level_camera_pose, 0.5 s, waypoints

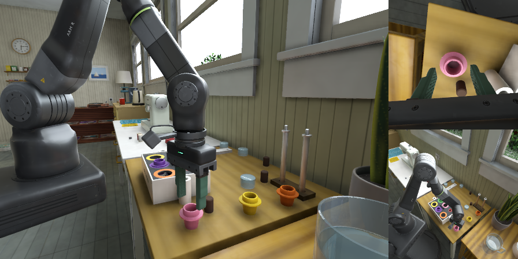R -11 227 400, 0 100 0, -66 0 75, 56. Base. Camera 298, 0 19 98, 100 1 0
R497557350500600500434500575056 B500500500

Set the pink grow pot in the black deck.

R497563350500600500434500575056
